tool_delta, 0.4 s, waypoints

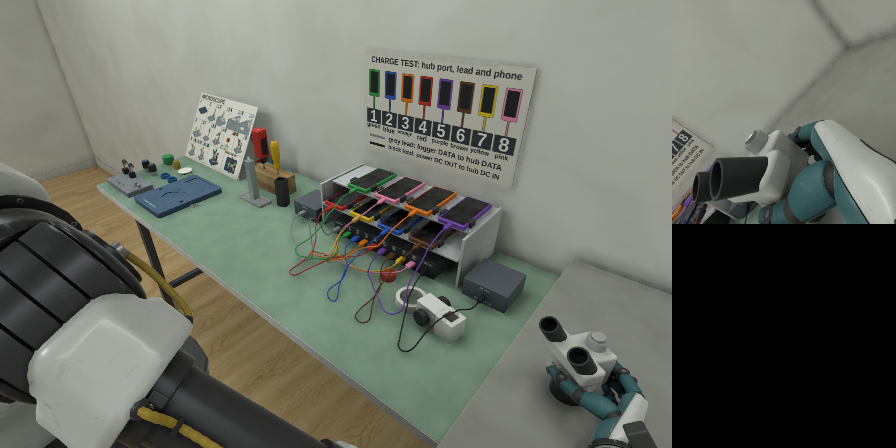R 372 552 428, -21 10 97, 98 0 21, 77, tips 15 4 126, 21 95 126, 4 96 125, -12 95 122, -28 95 107. Base. Camera 1442, -2 52 85, 100 4 0

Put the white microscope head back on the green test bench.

R500500500500499500473t502534495i500481500m500489500r500495500l500496501 B500500500
